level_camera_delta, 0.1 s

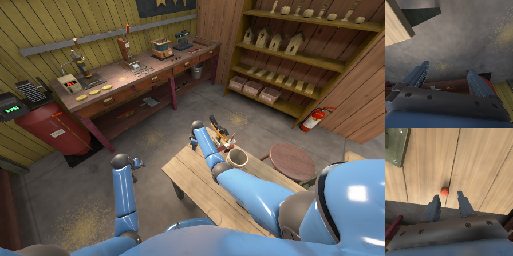R 20 807 514, -6 100 1, -36 -1 -93, 42. L -350 767 330, -9 96 28, -93 2 -36, 94. Base. Camera 877, 0 76 65, 100 0 0

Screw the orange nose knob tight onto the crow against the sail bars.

R498511512500496495500 L500500499 B500500500
